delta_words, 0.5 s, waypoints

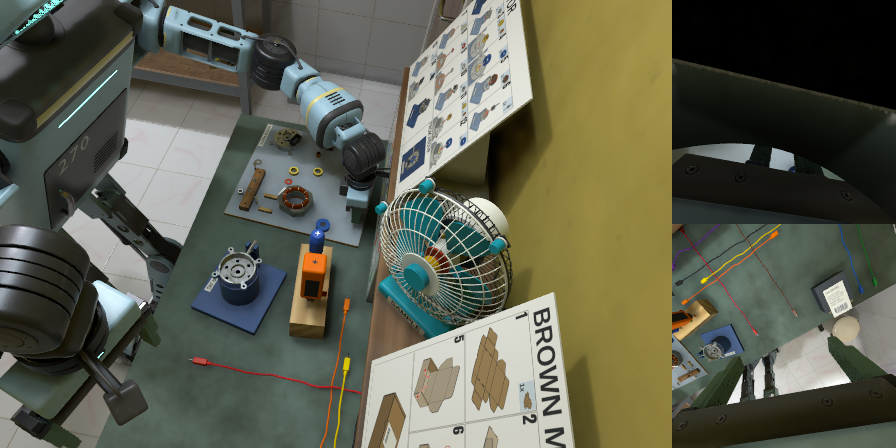R -191 519 154, 0 100 -1, -45 0 -89, 110. L 134 909 698, 6 100 -1, -17 0 -99, 24. Base. Camera 943, 7 81 59, 100 -9 0

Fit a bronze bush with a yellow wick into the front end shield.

R right 0 ccw 1 L down 5 cw 1 close 12 B500500500
